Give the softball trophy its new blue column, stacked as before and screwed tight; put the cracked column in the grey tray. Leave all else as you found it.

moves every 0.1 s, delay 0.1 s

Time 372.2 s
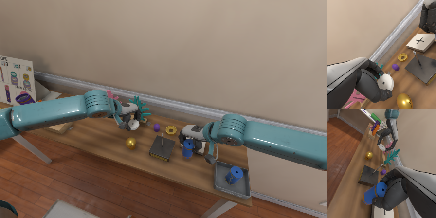C545 R522622326500600500433500574033t515523624i521571625m504570625e599560272 L467621348500600500453500412043t516482624i522424625m504423625e390565295

R463463519500507500500
R460470521500508500500
R462480520500508500500e460489520 Li498527493m501514497
R468489517501507500500e466492514
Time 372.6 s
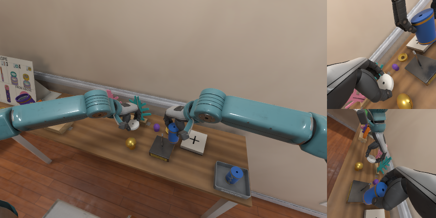C545 R508608333500600499441500580033t515523624i521571625m504570625e587556280 L467621348500600500453500412043t516482624i522424625m504423625e390565295

R479496511501505500500
R491499505
hold
hold
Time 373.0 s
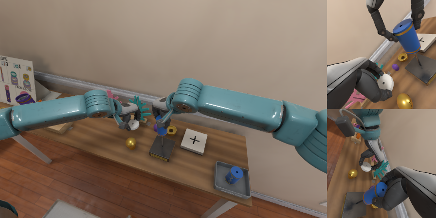C545 R499606338500600500447500585033t515523624i521571625m504570625e577554284 L467621348500600500453500412043t516482624i521423625m504423626e390565295

hold
Rt503534488i499476493m501488496
hold
hold
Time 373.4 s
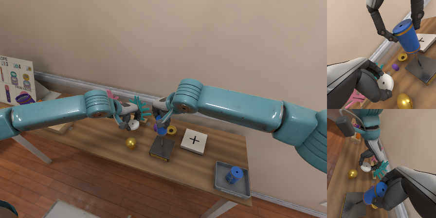C545 R499606338500600500447500585034t515523624i521571625m504571625e577554284 L467621348500600500453500412043t516482624i521423625m504423626e390565295

R501503500
R501506500t503533488i499477493
R501507500
R500507500t502532489i499478493m500489496
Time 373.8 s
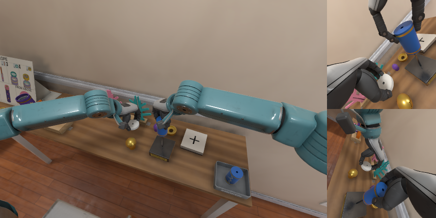C545 R499607338500600500447500585034t515523624i521571625m504571625e577555284 L467621348500600500453500412043t516482624i521423625m504423626e390565295

R500506500
R500504500
R500503500
R500503500
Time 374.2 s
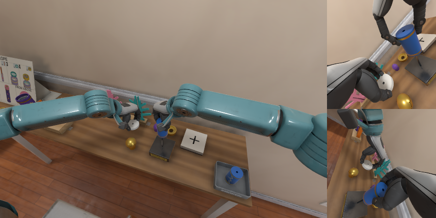C545 R499610338500600500447500585034t514523624i521571625m503571625e577556283 L467621348500600500453500412043t516482624i521423625m504423626e390565295

R500502500
hold
hold
R500509500
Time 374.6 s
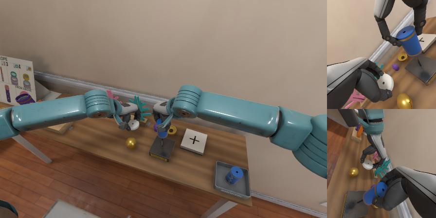C545 R499610338500600500447500585034t514523624i521571625m503571625e577557283 L467621348500600500453500412043t516482624i521423625m504423626e390565295

R500520500
R500530500
R500537500
R500538500e494518496
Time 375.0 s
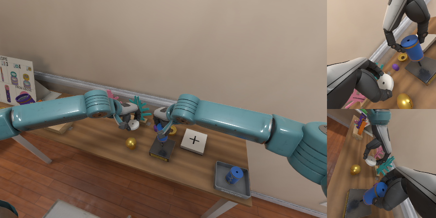C545 R499620338500600500447500585034t514523624i521571625m503571625e576561282 L467621348500600500453500412043t516482624i521423625m504423626e390565295

R500536500e493516496
R500529500
R500521500t503525492i499483495m501491497
R500511500t501509498i500494499m500497499
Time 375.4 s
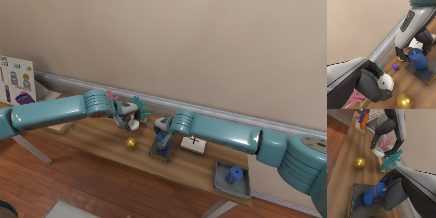C545 R499633338500600500447500585034t514523624i521571625m503571625e573568280 L467621348500600500453500412043t516482624i521423625m504423626e390565295

R500504500t500499500i500501500m500501500
Rt500499500i500502500
Rt500499500i500502500m500502500
Rt500499500i500502500m500503500
Rt500495500i500505500m500506500
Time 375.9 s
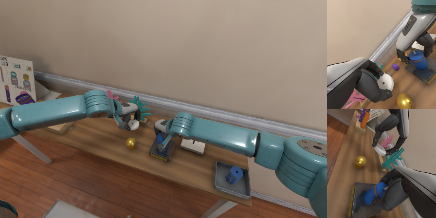C545 R499635338500600500447500585039t514519624i522574625m503573625e572570280 L467621348500600500453500412043t516482624i521423625m504423626e390565295

Rt501493500i500506500m500507500
Rt501496500i500504500m501504500
hold
hold
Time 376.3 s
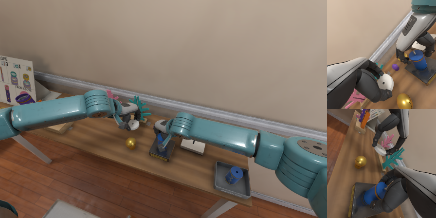C545 R499635338500600500447500585050t515514624i522579625m504579625e572570280 L467621348500600500453500412043t516482624i521423625m504423626e390565295

hold
R501500500500504505500t500495500i499505500m500505500 L507497498500503500500
R502501500500509511500 L514494495500506500500e505499506
R504502499501515517500 L523491493500509500500e509500510
R504503499501519522500t500499500i500501500 L528489491500511500500
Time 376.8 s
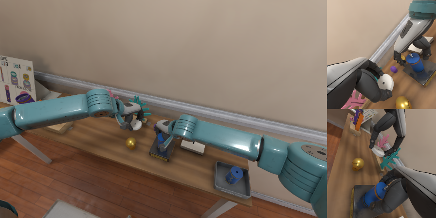C545 R499636338490599501455495589058t515510624i521583625m504583625e575572278 L471619347500600500448500414043t516482624i521423625m504423626e391565296

R504504499501520524500 L535486489500513500500
R504504498502520524500 L539484488500515500500
R504504498502521524500 L541484487500516500500
R503504498501521525500 L540485487500515500500
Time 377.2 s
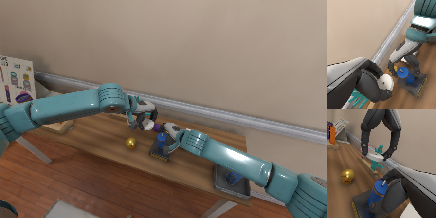C545 R500636338458590510487483598059t515510624i521584625m504584625e581586267 L486613342500600500432500427043t516482624i521423625m504423626e398567302

R503505498501521525500 L533487489500512499500
R503505498502521524500 L524490492500509499500
R502505497502521524500 L513494496500506500500
R501505497502521524500e464529455 L505497499500502500500
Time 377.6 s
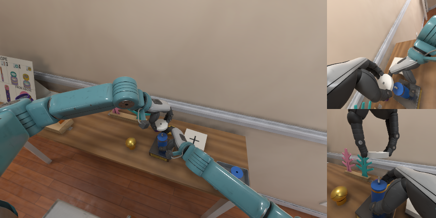C545 R500637338434570528523483596059t515510624i521584625m504584625e577603249 L499608338500600500421500439043t516482624i521423625m504423626e408569308

R501505497502521524500
R501505498501519522500
R500504498500512514500e472508479
R500502499500505505500e500500500
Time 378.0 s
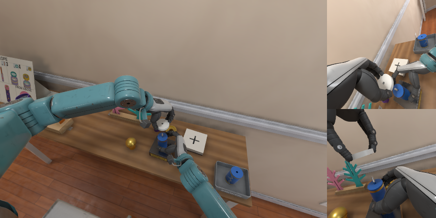C545 R500639337426546549552495585059t515510624i521584625m504584625e560613231 L499608338500600500421500439043t516482624i521423625m504423626e409569309

Re517496511
Re521494515
R499500500e522493518
R499500500500501501500t500504500i500497500m500497500e519493517 Lt502462487m500514496
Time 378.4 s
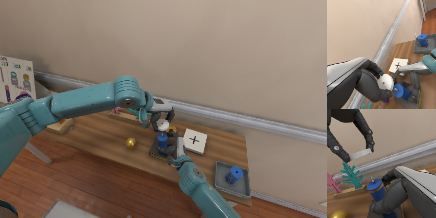C545 R500639337426545551554495584059t515510624i521584625m504584625e564612233 L499608338500600500421500439043t516482624i521423625m504423626e409569309

R500501500501504505500t500509500i500492500m500492500e503499503
R501502499501507509500t500513500i500488500m500488500
R500502498500506507500t500511500i500488500m500488500
Rt500506500i500496500m500493500
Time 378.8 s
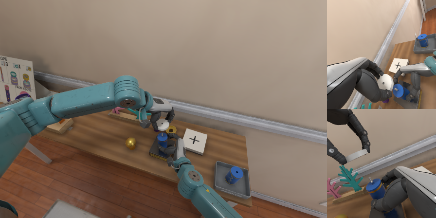C545 R500639337426538556560499580040t515519624i521575626m504574625e565611235 L499608338500600500421500439043t515482624i521423625m504423626e409569309

Rt501511498i500492498m500499499
Rt503526492i500484495m500495497
Rt504537486i499477492m500491496
Rt504534488i499476493m500490497
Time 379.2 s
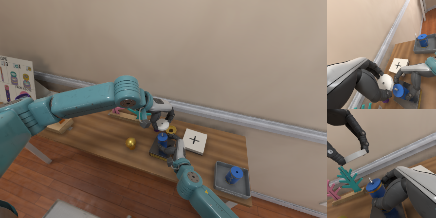C545 R500639337427537557561500579036t515522624i521573625m504573625e564612234 L499608338500600500421500439043t515482624i521423625m504423626e409569309

Rt504535487i499473492m500486496
hold
R500502500
R500504500m501487496
hold
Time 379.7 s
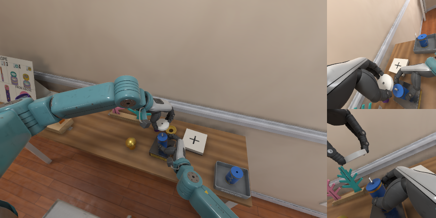C545 R500639337426537557561500579035t515523624i521572625m504572625e564612234 L499608338500600500421500439043t515482624i521423625m504423626e409569309

hold
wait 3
L500512500
L500524501
L500529501
